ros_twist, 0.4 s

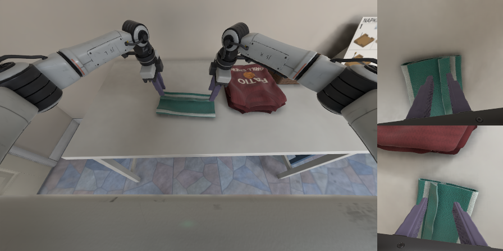R 611 -111 895, 17 10 -98, -99 4 -16, 54. L 635 132 894, 16 -12 -98, 98 -5 16, 28. Base. Head 0 56. Camera 141 0 1311, 56 0 -83, 0 -100 0

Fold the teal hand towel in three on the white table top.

right_twist: {linear: {x: -0.002, y: 0.040, z: -0.064}, angular: {x: 0.04, y: 0.07, z: 0.06}}
right_gripper: {position: 0.000}
left_twist: {linear: {x: -0.019, y: -0.034, z: -0.065}, angular: {x: -0.04, y: 0.09, z: -0.06}}
left_gripper: {position: 0.000}
cmd_vel: {linear: {x: 0.000, y: 0.000}, angular: {z: 0.000}}
head: {pan: 0.00, tilt: 0.00}
